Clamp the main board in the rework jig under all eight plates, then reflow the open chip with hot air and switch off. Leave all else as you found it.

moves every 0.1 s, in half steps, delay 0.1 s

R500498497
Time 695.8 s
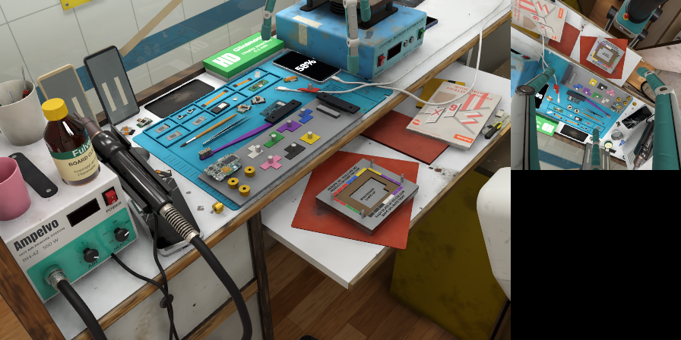C541 R519584424500600500428500430175t500404700i583548700m417548700e598536457

R499498498
R497498500 B498500500
R494498502 B497500500
R492498503 B495499500
R489498505 B494499500
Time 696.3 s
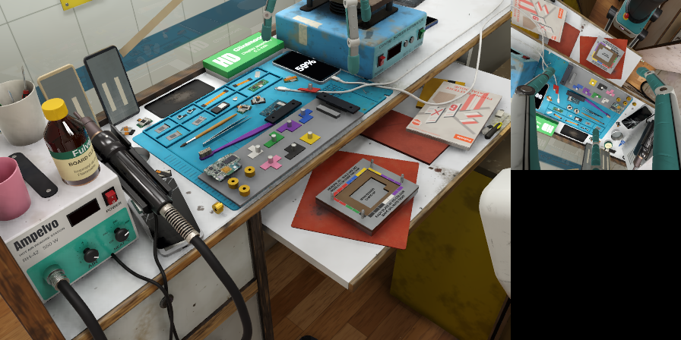C541 R519584424500600500428500430175t500404700i583548700m417548700e598536457

R487498509 B492499500
R483496510 B491499500
R479498512 B490499500
R476498515 B489499500
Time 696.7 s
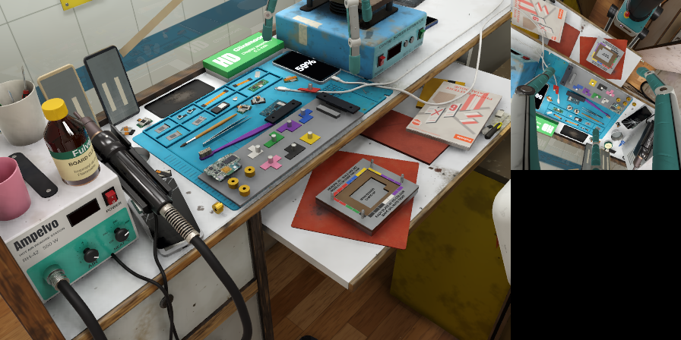C541 R520584424500600500428500430175t500404700i583548700m417548700e599537455

R476498517 B487498500
R474498519 B486498500
R472498520 B485498500
R469498522 B485498500
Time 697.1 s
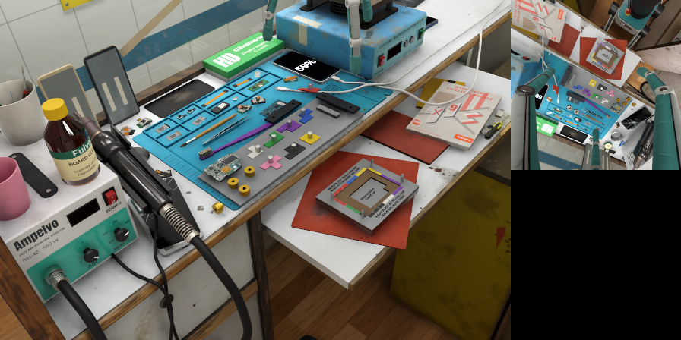C541 R520584424500600499428500430175t500404700i583548700m417548700e601537451

R468498520 B484498501
R469496522 B484499500
R467498523 B484499500
R466498524 B483498500
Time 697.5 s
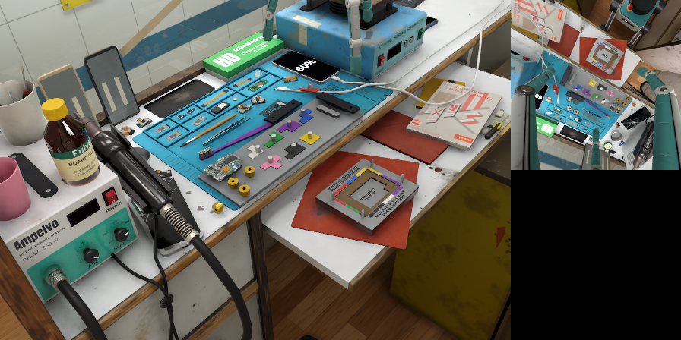C541 R520584424500600499428500430175t500404700i583548700m417548700e602538446

R466498524 B483498500
R469496525 B483498500
R467498523 B484498500
R467500523 B484498500
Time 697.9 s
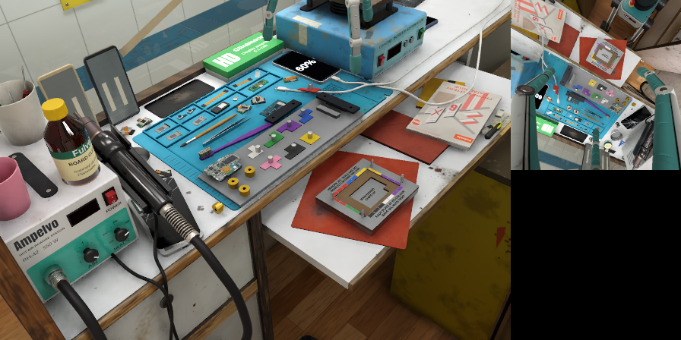C541 R520584424500600499428500430175t500404700i583548700m417548700e603538441

R469498522 B485498500
R471498521 B486498501
R472496520 B487498501
R473498517 B487499500
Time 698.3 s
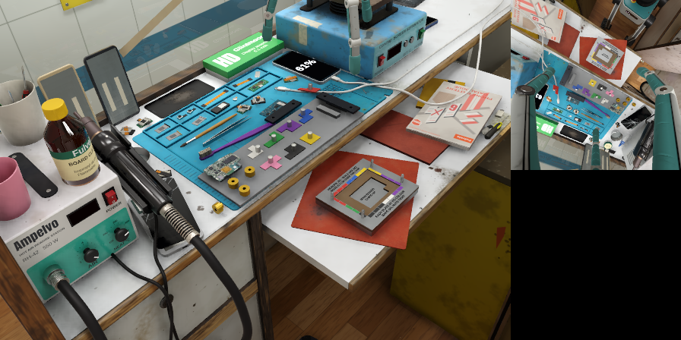C541 R520584424500600499428500430175t500404700i583548700m417548700e604539436

R476496515 B488499500
R479498512 B490499500
R481498511 B491499500
R484500512 B492499500
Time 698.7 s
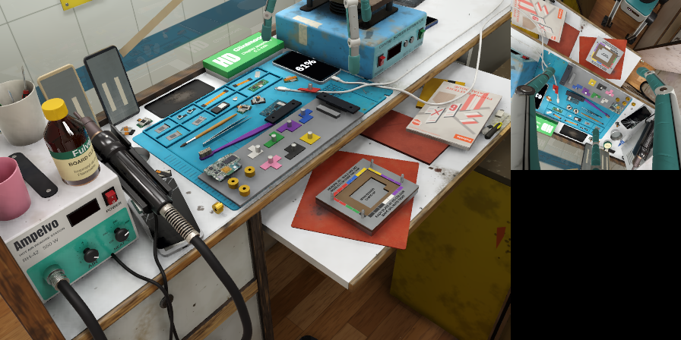C541 R519584424500600499428500430175t500404700i583548700m417548700e604540431

R486498508 B494499500
R489498505 B496499500
R492498503 B497500500
R496498501
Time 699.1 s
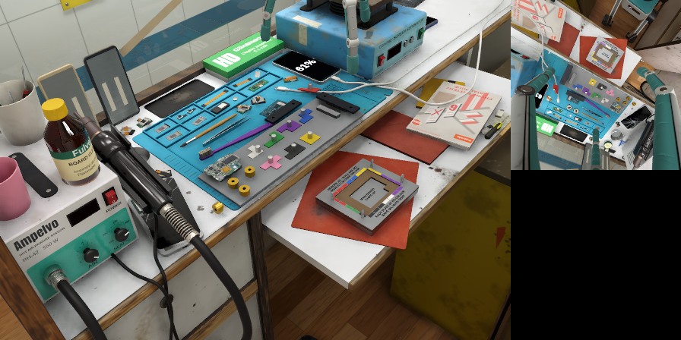C541 R519584424500600499428500430175t500404700i583548700m417548700e604540429

R499496498
hold
hold
hold
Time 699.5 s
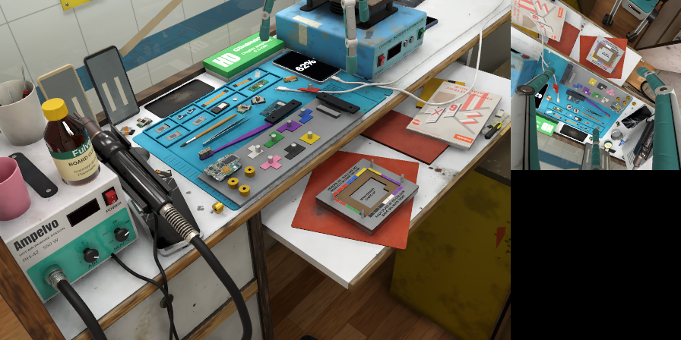C541 R519584424500600500428500430175t500404700i583548700m417548700e603540428

R480506490500506500500t500503500i497499500m503499500
R461516483500512500500t500509500i492496500m508496500
R443526479500516500500t500512500i490494500m510494500
R439528477500518500500t500511500i491494500m509494500
R439526477500518500500t500511500i491494500m509494500
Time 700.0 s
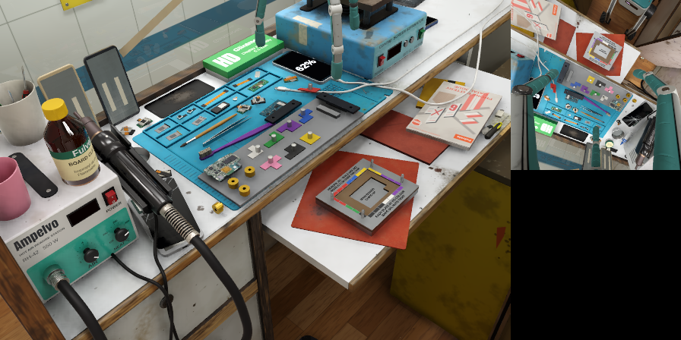C541 R514586423500600499425500434160t500414700i575543700m425543700e599541427

R439526477501518502500t500511500i491495500m509495500
R439526477501518502500t500511500i491495500m509495500
R441526478501518502500t500511500i490495500m510495500
R441528478500518500500t500511500i490495500m510495500
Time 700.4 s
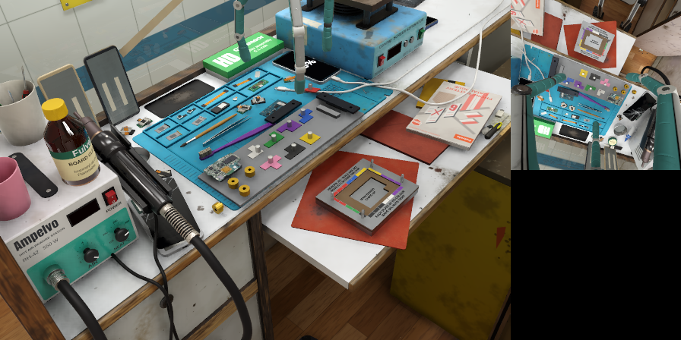C541 R503591419500600499418500442132t500429700i563536700m437536700e589543422

R441528478500518500500t500511500i490494500m510494500
R441528476503518500500t500511500i490494500m510494500
R442530477503518500500t500511500i490494500m510494500
R445532478501518502500t500511500i490494500m510494500
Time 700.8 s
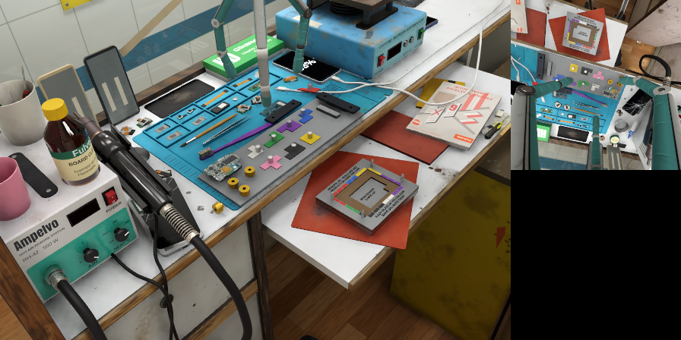C541 R493596416500600499413500451101t500444700i550529700m450529700e580547417

R446538479501518502500t500512500i490494500m510494500
R448542483501518502500t500512500i490494500m510494500
R451544483500518500500t500510500i490494500m510494500
R455548485500518500500t500510498i488493498m512493498
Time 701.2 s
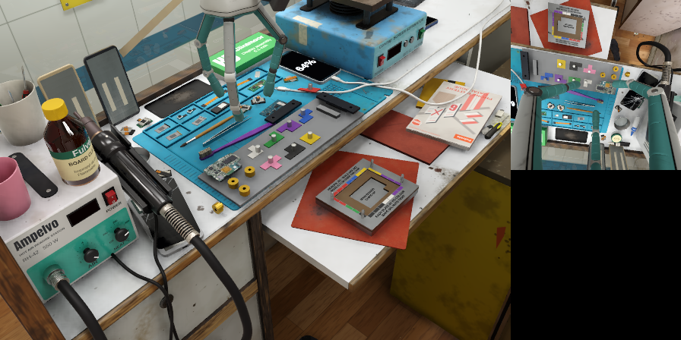C541 R484602413500600500408500461071t500460700i537521700m463521700e571551411

R459554487500518500500t500502500i499499500m501499500
R466558490501518502500t500499500i500500501m500500501
R471560491501518502500t500498501i502501501m498501501
R478562493501518502500
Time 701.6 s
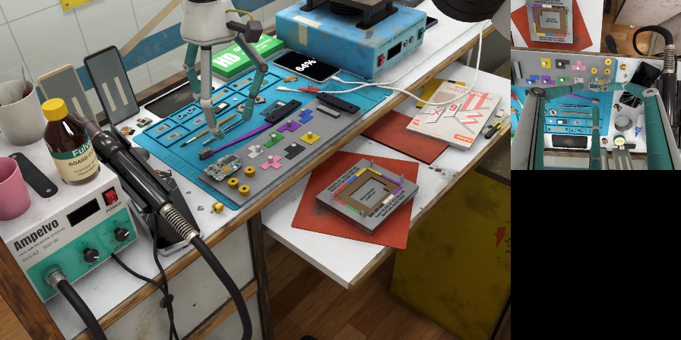C541 R477611412500600500404500470057t500466699i530517700m470517700e564557406

R482564496501518502500
R486566498500516500500
R490562500500512500500
R494544499500508500500
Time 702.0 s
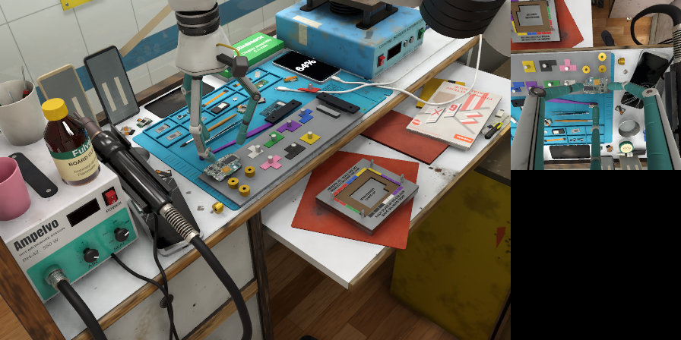C541 R473622411500600500402500480056t500465700i530517700m470517700e562563407

R499524498
hold
hold
hold
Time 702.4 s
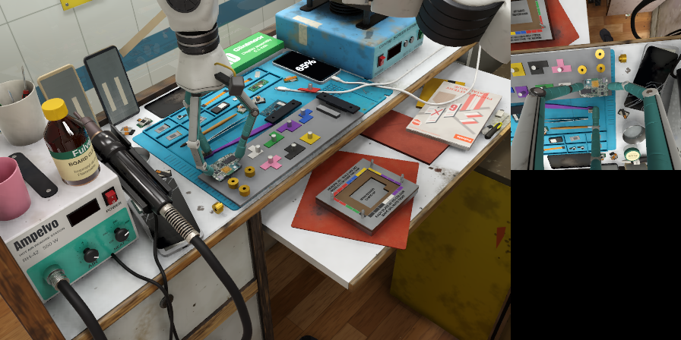C541 R472628411500600500401500484056t500465700i530517700m470517700e562565408

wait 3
R504496495
hold
hold
R502496496
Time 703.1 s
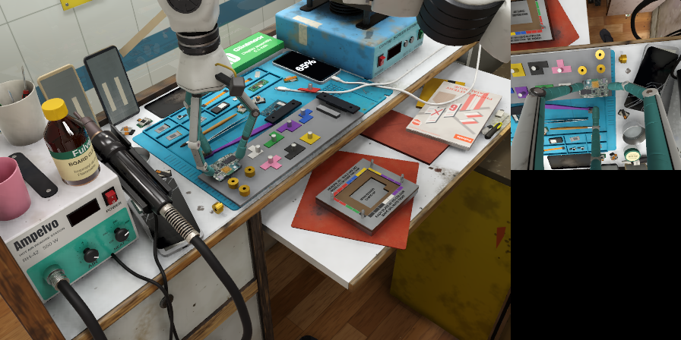C541 R472628411500600500401500484056t500465700i530517700m470517700e562565408

hold
hold
R502508499
R502516499501500502500
R502520499
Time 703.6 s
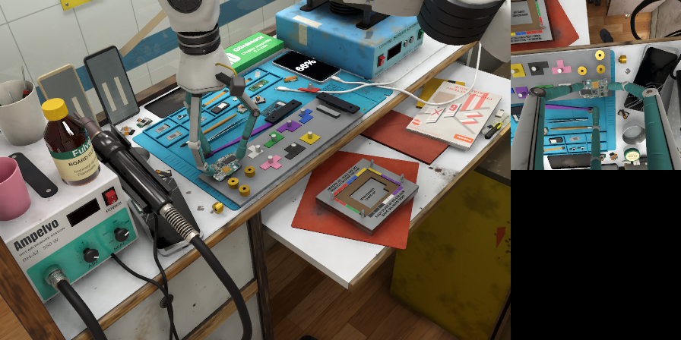C541 R472628411500600500401500484056t500465700i530517700m470517700e562565408

R502514499
hold
hold
hold
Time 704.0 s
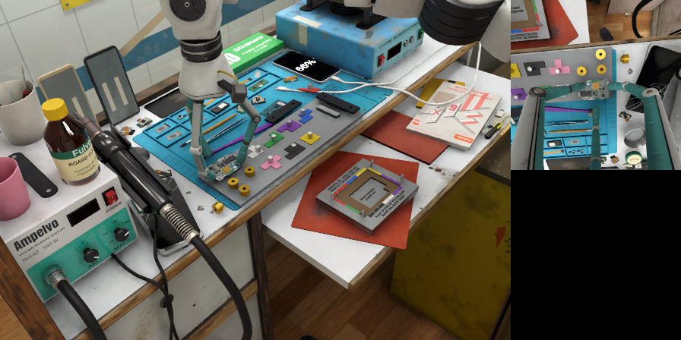C541 R472631411499600500401499484056t500465700i530517700m470517700e563566409

Rt500503500i497498500m503498500
Rt500506500i495497500m505497500
Rm505497500
Rt500499500i495497500m505497500
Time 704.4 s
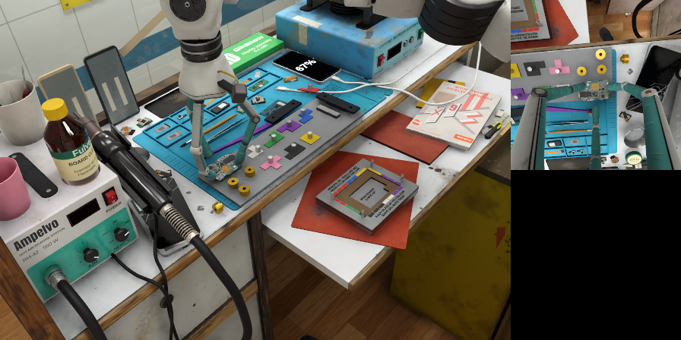C541 R472631411499600500401499484049t500469700i527516700m474515700e563566409

R500500497500500500500i499499500m505497500
Rm505497500
Rm505497500
Rm505497500
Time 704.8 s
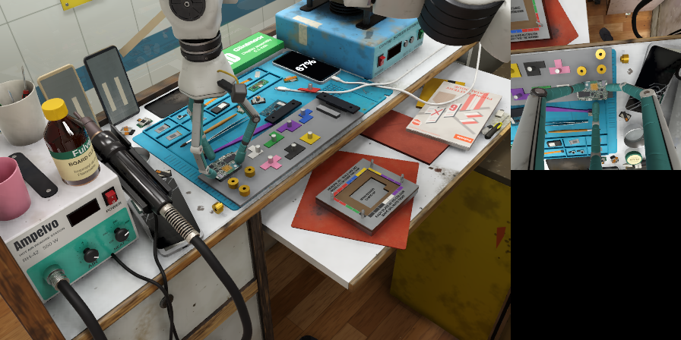C541 R472631411499600500401499484044t500468700i526515700m480511700e563566409

Rm505497500
Rm505497500
Rm505497500
Rm505497500
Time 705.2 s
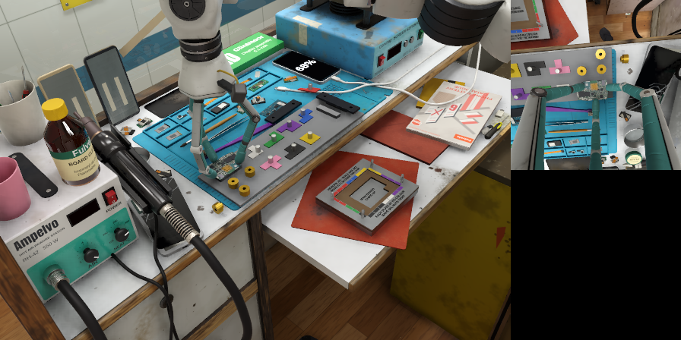C541 R472630411499600500401499484040t500468700i526515700m486508700e563566409

Rt500505499i494497498m505497498
Rt500509498i489494497m509495496
Rt500513497i484491495m514492494
hold
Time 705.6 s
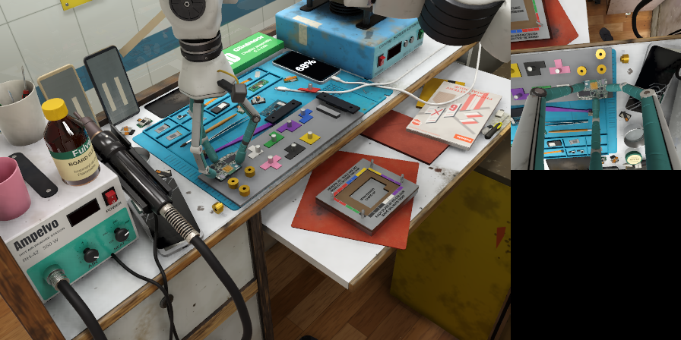C541 R472630411499600500401499484039t500468699i525515700m487508700e563566409

hold
R519480496
R541462495
R580458495
R612468492e601434576
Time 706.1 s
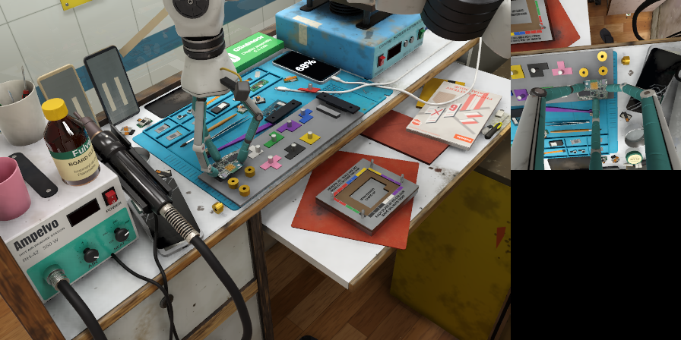C541 R475629411499600500401499484038t500468699i525516700m487507700e565564412

R632486489e620402562
R642494490
R650498489e629372509
R654500489e631382498
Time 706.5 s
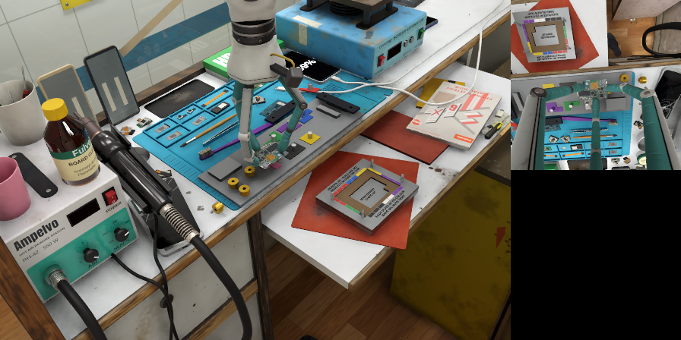C541 R494625410498600501401498484038t500468699i525516700m487507700e584549422

R657506489e630394489
R654518489e621424495
R631548490e593450496
R600578493499500498500e552476497
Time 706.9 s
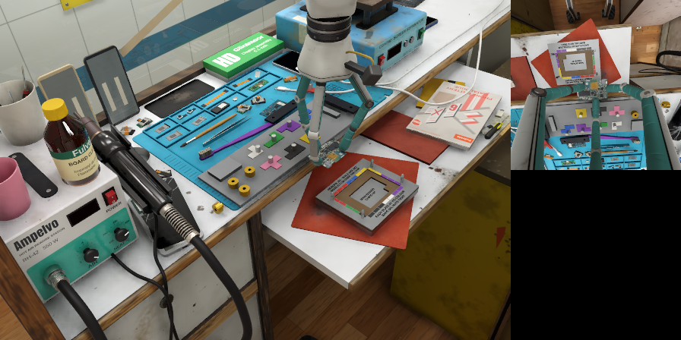C541 R520626409498600501401498484038t500468699i525516700m487507700e607529421

R566592492e515492497
R541590495e493504500
R522564497e486506500
R512534496e490506503
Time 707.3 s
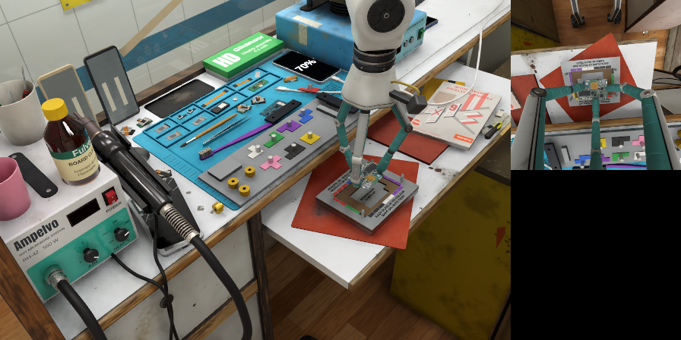C541 R533640408499600500401499484038t500468699i525516700m487507700e614526420

Re493506505
hold
hold
hold
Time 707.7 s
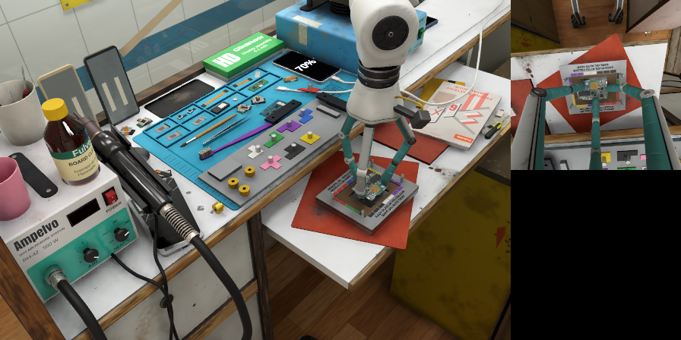C541 R535644408499600500401499484038t500468699i525516700m487507700e613526419

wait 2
R499496498
hold
R499498498
R499498498
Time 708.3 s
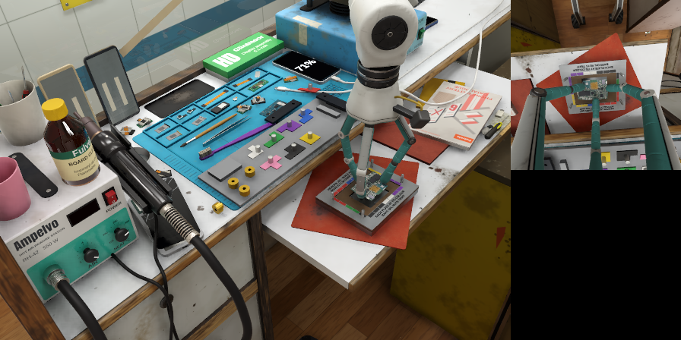C541 R535644408499600500401499484038t500468699i525516700m487507700e613526420

hold
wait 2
R499506498494498499500
R500514500490496500500e506540543
R500518500490496500500e504546547
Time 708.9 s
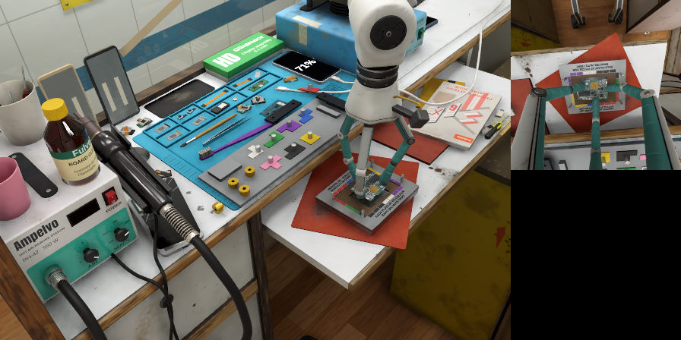C541 R535645408499600499401499483038t500468699i525516700m487507700e612526420

R502516499e503540539
R500508497e501528526
R500504497e501524522
R500502500
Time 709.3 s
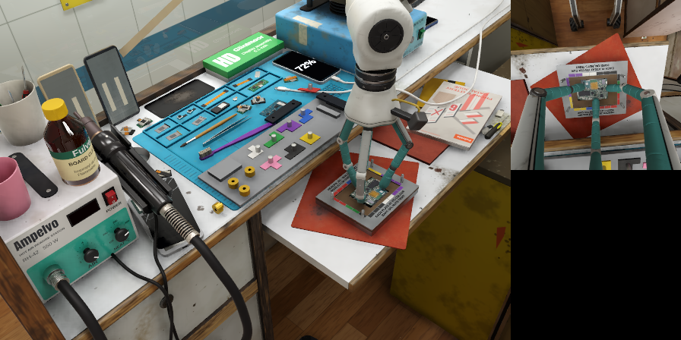C541 R535648408499600495402498482038t500468699i525516700m487507700e613532426

R500500500
R499500498504500499500e488490486
R499500496509500499500e478472466
R498500494510500497500
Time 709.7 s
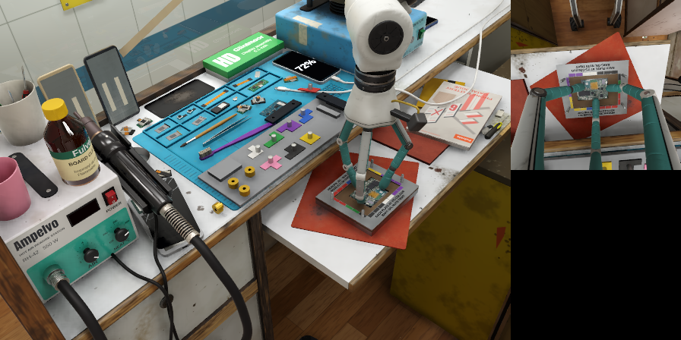C541 R535648408499600496402498482038t500468699i525516700m487507700e613533427

hold
hold
hold
hold
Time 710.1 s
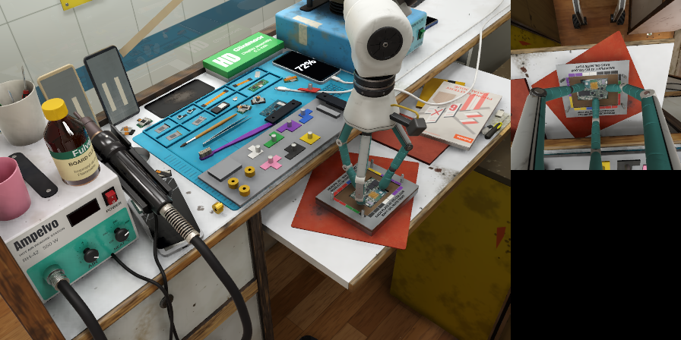C541 R535648408500600500402500482038t500468699i525516700m487507700e610529422

Rt500511498i487491496m511494495
Rt500506499i494495498m500500498
Rt500501500i502500500m488507500
Rt500498500i505501500m484510500
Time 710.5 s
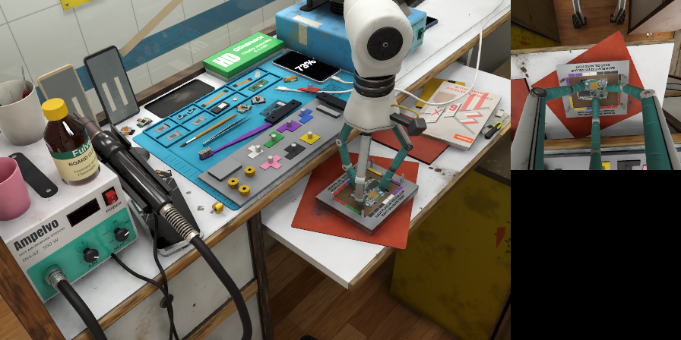C541 R535648408500600500402500482039t500468699i524516699m486508698e610529422

Ri506501500m486508501
Ri505502500
Ri503501500m495503501
Ri500500501m494503501
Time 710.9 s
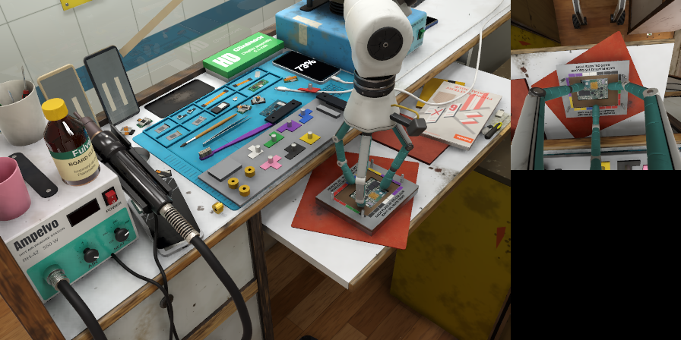C541 R535648408500600500402500482053t500466699i530517699m474515699e610529422

R499496498i499500500m494504501
R499494498m493504501
R500490500m493504502
R502486499m493504502
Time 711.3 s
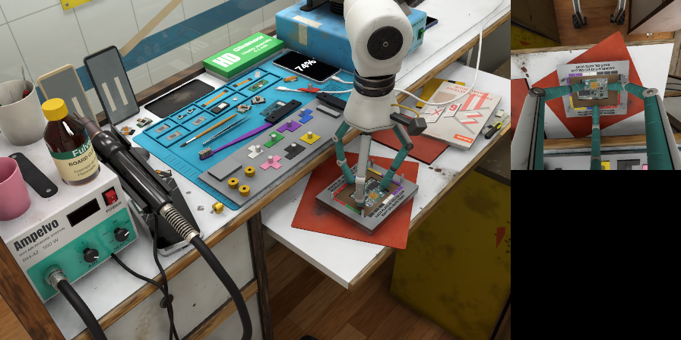C541 R535648408500600500402500482055t500466699i529517699m472516699e610529422

R500486497m498501500
R500488497m502499499
Rm503498499
R500496497
